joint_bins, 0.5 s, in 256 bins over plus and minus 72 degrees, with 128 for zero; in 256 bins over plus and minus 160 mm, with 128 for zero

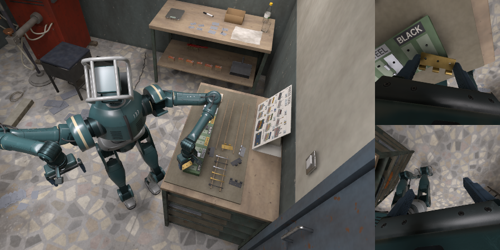R joints 19 118 15 126 -47 100 -141, 257 -328 350, 0 0 -100, 0 -100 0, 110. L joints 98 58 -112 124 -95 75 66, 366 225 75, 1 0 -100, -1 -100 0, 74. Torso joints 418. Base. Camera 881 -191 1317, -48 37 -79, 56 83 5

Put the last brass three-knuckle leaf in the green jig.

128 128 128 128 128 128 128 255 127 161 128 142 122 133 189 140 129 128 128 128
